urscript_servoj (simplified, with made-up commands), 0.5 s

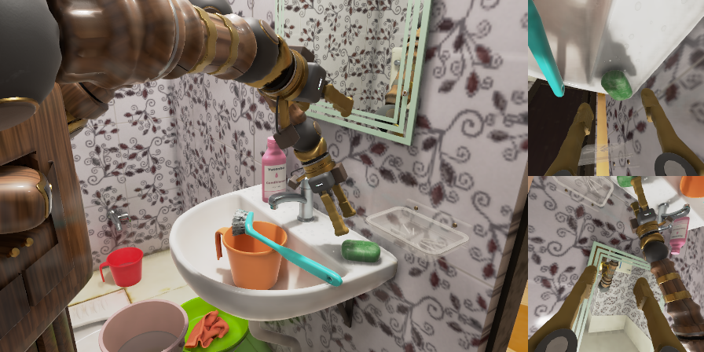R joints 117 -3 78 79 80 24 -137, 514 254 1068, 44 79 -42, -87 49 0, 60. L joints 126 17 -16 88 62 -23 -92, 576 404 785, 46 -12 -88, 24 97 0, 76. Torso joints 274. Camera 505 -369 1182, -13 92 -36, 99 14 0
right: servoj([2.0492, -0.0464, 1.3563, 1.3757, 1.3938, 0.4129, -2.3869])
right: rq_move(103)
left: servoj([2.2040, 0.2982, -0.2746, 1.5444, 1.0803, -0.3952, -1.5979])
left: rq_move(61)
set_torso([0.274])

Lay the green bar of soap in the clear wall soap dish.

right: servoj([2.0488, -0.0462, 1.3568, 1.3751, 1.3946, 0.4125, -2.3887])
left: servoj([2.0887, 0.2893, -0.2520, 1.4230, 1.0623, -0.4203, -1.5555])
